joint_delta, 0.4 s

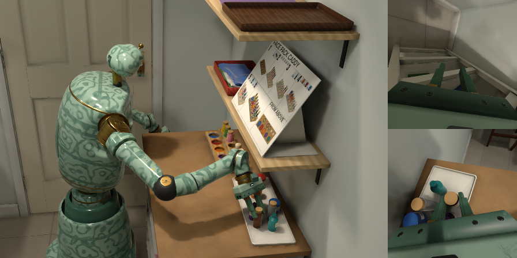R joints 74 55 -48 85 70 -117 -62, 636 -524 847, 30 -56 -77, -89 -46 -1, 29. L joints -11 54 -14 128 28 -64 -24, 410 333 623, 57 0 -82, 83 0 57, 35. Torso joints 173. Base. Camera 154 -1751 1896, 16 86 -48, 99 -16 4

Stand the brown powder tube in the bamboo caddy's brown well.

R506500502502507489503490 L500500500500500500500500 B500500500
